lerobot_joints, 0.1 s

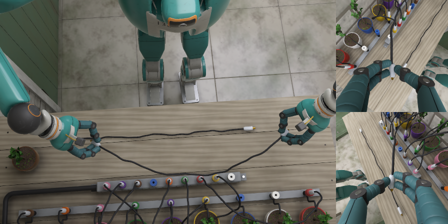R joints 88 82 -79 92 127 -63 50, 506 -266 223, 13 51 -85, 88 -45 -14, 5, tips 0 -11 144, 12 11 146, -12 11 146. L joints 113 80 -112 96 -52 51 -127, 518 269 224, 21 -39 -90, -86 -51 2, 5, tips 0 12 144, 12 -9 146, -12 -10 146. Torso joints 482. Base. Camera 707 -79 1221, -27 2 -96, 8 100 0
{"right_j1.pos": 87.9, "right_j2.pos": 82.2, "right_j3.pos": -79.2, "right_j4.pos": 92.5, "right_j5.pos": 126.5, "right_j6.pos": -63.0, "right_j7.pos": 50.2, "right_grip.pos": 4, "right_thumb_x.pos": 0.0, "right_thumb_y.pos": -11.4, "right_thumb_z.pos": 144.2, "right_index_x.pos": 11.5, "right_index_y.pos": 11.1, "right_index_z.pos": 146.4, "right_middle_x.pos": -11.5, "right_middle_y.pos": 11.2, "right_middle_z.pos": 146.2, "left_j1.pos": 113.5, "left_j2.pos": 80.4, "left_j3.pos": -111.5, "left_j4.pos": 96.2, "left_j5.pos": -52.2, "left_j6.pos": 51.1, "left_j7.pos": -126.7, "left_grip.pos": 4, "left_thumb_x.pos": 0.0, "left_thumb_y.pos": 12.2, "left_thumb_z.pos": 144.1, "left_index_x.pos": 11.5, "left_index_y.pos": -9.2, "left_index_z.pos": 146.1, "left_middle_x.pos": -11.5, "left_middle_y.pos": -10.5, "left_middle_z.pos": 146.3, "t1.pos": 481.7, "forward.pos": 0.0, "left.pos": 0.0, "turn_left.pos": 0.0}

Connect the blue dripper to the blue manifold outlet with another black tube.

{"right_j1.pos": 81.7, "right_j2.pos": 80.5, "right_j3.pos": -76.2, "right_j4.pos": 92.3, "right_j5.pos": 133.1, "right_j6.pos": -49.2, "right_j7.pos": 50.0, "right_grip.pos": 0, "right_thumb_x.pos": 0.0, "right_thumb_y.pos": 19.5, "right_thumb_z.pos": 123.2, "right_index_x.pos": 11.5, "right_index_y.pos": -15.9, "right_index_z.pos": 131.4, "right_middle_x.pos": -11.5, "right_middle_y.pos": -15.8, "right_middle_z.pos": 131.3, "left_j1.pos": 107.7, "left_j2.pos": 79.9, "left_j3.pos": -108.2, "left_j4.pos": 94.1, "left_j5.pos": -46.9, "left_j6.pos": 40.7, "left_j7.pos": -126.2, "left_grip.pos": 0, "left_thumb_x.pos": 0.0, "left_thumb_y.pos": -14.4, "left_thumb_z.pos": 128.5, "left_index_x.pos": 11.5, "left_index_y.pos": 12.9, "left_index_z.pos": 134.1, "left_middle_x.pos": -11.5, "left_middle_y.pos": 13.1, "left_middle_z.pos": 134.3, "t1.pos": 482.2, "forward.pos": 0.0, "left.pos": 0.0, "turn_left.pos": 0.0}
